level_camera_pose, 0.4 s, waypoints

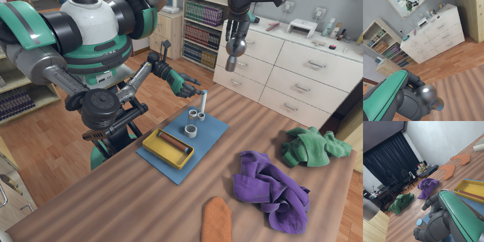R 93 424 618, 93 35 8, 9 1 -100, 29, tips 15 16 124, 15 77 126, 6 43 74, -10 40 66, -21 39 60. L 211 265 654, 0 100 0, -44 0 -90, 26, tips 14 -24 124, 21 -65 126, 4 -65 126, -13 -65 122, -28 -60 109. Base. Camera 579, 3 71 71, 100 -4 0
R523606404593535508509501400029t500500500i500500500m500500500r500500500l500500500 L553566414500600500456500410026t500500500i500500500m500500500r500500500l500500500 B500500500

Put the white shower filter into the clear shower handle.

R524608405593535508509501400023t500505500i500493500r500501500 L552566414500600500458500409010t501479494i499513495m500507497r500504499
